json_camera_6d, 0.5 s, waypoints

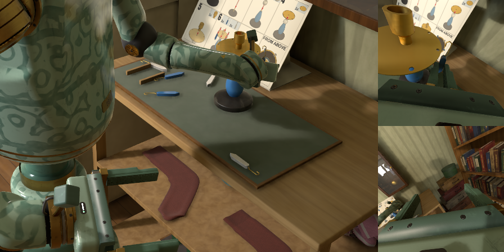R -42 116 846, 95 -7 31, 26 74 -63, 110. L 196 -155 1651, 26 -10 96, 95 20 -24, 12. Base. Camera 1656, 4 -83 -56
{"right": {"position": [-0.042, 0.116, 0.846], "rotation": [0.179, -0.673, -0.718, 0.258, 0.736, -0.626], "gripper": 0.110}, "left": {"position": [0.196, -0.155, 1.651], "rotation": [0.169, -0.975, -0.147, 0.951, 0.200, -0.237], "gripper": 0.012}, "base": [0.000, 0.000, 0.000]}

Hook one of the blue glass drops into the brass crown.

{"right": {"position": [-0.042, 0.116, 0.846], "rotation": [0.179, -0.673, -0.718, 0.259, 0.736, -0.626], "gripper": 0.110}, "left": {"position": [0.186, -0.150, 1.654], "rotation": [0.161, -0.975, -0.151, 0.951, 0.194, -0.240], "gripper": 0.000}, "base": [0.000, 0.000, 0.000]}
